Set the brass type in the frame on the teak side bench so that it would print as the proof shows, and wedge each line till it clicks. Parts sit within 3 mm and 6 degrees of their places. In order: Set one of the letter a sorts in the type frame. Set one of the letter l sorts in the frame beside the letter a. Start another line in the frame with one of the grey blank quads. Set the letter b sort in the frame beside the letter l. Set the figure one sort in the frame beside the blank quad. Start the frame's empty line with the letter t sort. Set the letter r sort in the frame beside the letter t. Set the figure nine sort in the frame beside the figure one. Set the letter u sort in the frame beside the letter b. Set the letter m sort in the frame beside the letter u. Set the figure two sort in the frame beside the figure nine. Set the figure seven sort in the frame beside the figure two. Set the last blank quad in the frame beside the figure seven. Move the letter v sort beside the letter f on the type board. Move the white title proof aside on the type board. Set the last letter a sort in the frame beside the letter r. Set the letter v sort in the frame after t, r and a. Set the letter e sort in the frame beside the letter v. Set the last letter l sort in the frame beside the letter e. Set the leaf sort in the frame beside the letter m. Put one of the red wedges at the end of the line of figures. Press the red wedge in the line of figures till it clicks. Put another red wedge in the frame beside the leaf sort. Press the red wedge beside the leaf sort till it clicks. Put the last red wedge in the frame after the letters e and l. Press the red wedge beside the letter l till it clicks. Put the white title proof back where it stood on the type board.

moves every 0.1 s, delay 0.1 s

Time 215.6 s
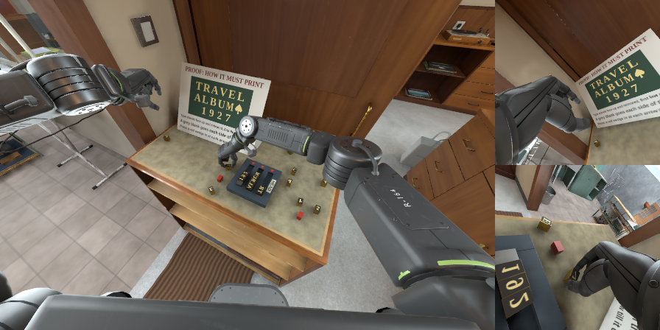C550 R482629354500600501400500495009t513524604i513553605m506537558r492534552l482533547e557571306 L441561354503588547496547412019t512483605i512439606m505463562r492466555l482467550e380540265

R502473498500501500500
R504470496500507500500i503485495m500500497r500500498l500501498
R507470494501514500500
R513476490501519501500e533476499
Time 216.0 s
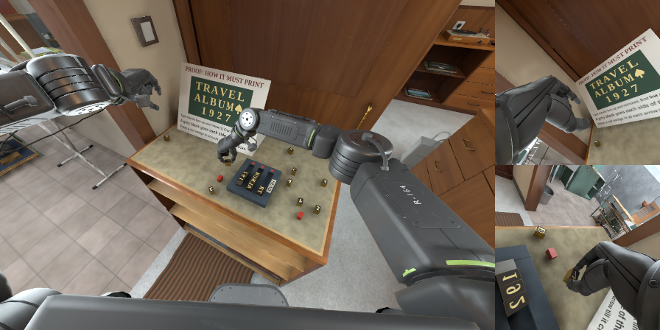C550 R483620353501600501400501501009t513524604i514553606m506537555r492533550l482534545e562566307 L441561354503588547496547412019t512483605i512439606m505463562r492466555l482467550e380540265

R518482488501521501500m500501498r500501498l500501498e535474497
R524490486500522501500
R530495486500522501500
R535500487499521501500
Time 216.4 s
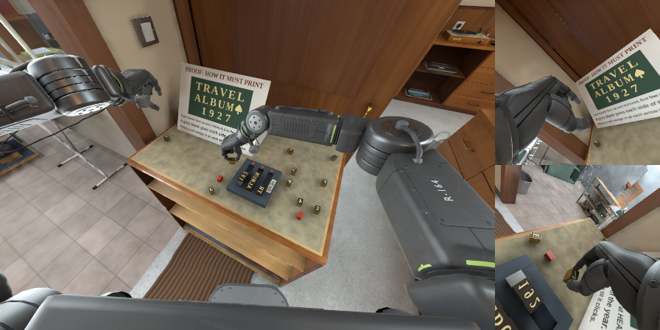C550 R490617350501600502403500525009t512524604i514553606m506538553r492534548l482535543e574558305 L441561354503588547496547412019t512483605i512439606m505463562r492466555l482467550e380540265

R537503489498519501500t502514496r500501499
R533507491498516501500e526491491
R526510494498513500500
R516508496499508500500
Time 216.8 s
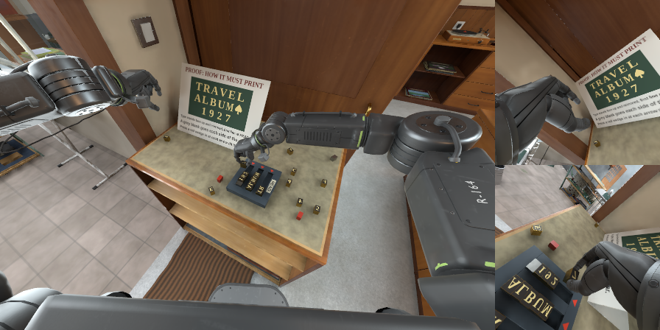C550 R500619347500600501410499543009t513524604i514553606m506538553r492535547l482535543e583554302 L441561354503588547496547412019t512483605i512439606m505463562r492466555l482467550e379540265

hold
hold
R502500499
hold
hold
